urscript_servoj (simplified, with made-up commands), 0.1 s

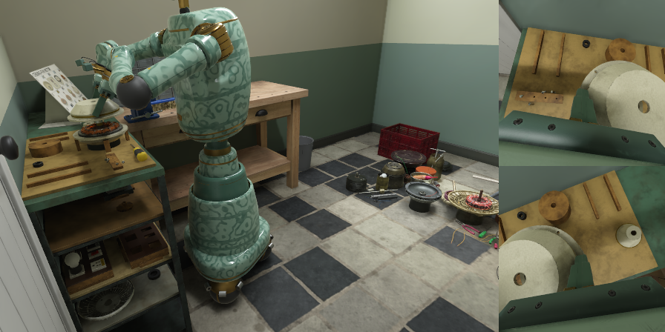R joints 81 39 -77 131 100 -129 -46, 449 -148 982, 45 -7 -89, -8 -100 4, 0. L joints 76 19 -77 123 92 -139 -41, 455 35 982, 57 -1 -82, -5 -100 -2, 0. Torso joints 310. Base. Camera 487 1223 1237, -42 -80 -42, -87 49 -5
right: servoj([1.4209, 0.6843, -1.3400, 2.2820, 1.7490, -2.2480, -0.8067])
right: rq_move(255)
left: servoj([1.3297, 0.3310, -1.3363, 2.1538, 1.6119, -2.4252, -0.7168])
left: rq_move(255)
set_torso([0.310])
set_base([0.000, 0.000, 0.0000])

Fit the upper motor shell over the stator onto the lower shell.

right: servoj([1.3868, 0.6751, -1.3337, 2.2911, 1.7047, -2.2178, -0.8184])
left: servoj([1.2892, 0.3228, -1.3278, 2.1549, 1.5419, -2.3857, -0.7571])
left: rq_move(254)
set_base([0.000, 0.000, 0.0001])
